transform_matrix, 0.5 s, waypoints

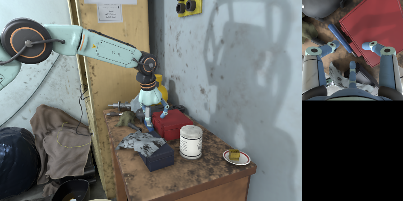R 559 380 754, 11 22 -97, 67 -73 -9, 67, tips 0 -45 147, 31 17 144, -39 22 147. Camera 563 -358 1084, -2 95 -32, 100 1 -4
matrix: 0.731 0.673 0.111 0.559 0.641 -0.734 0.225 0.380 0.233 -0.093 -0.968 0.754; gripper: 0.067; thumb: 0.000 -0.045 0.147; index: 0.031 0.017 0.144; middle: -0.039 0.022 0.147

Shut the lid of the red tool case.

matrix: 0.717 0.676 0.172 0.551 0.626 -0.733 0.267 0.376 0.306 -0.084 -0.948 0.792; gripper: 0.066; index: 0.029 0.017 0.145
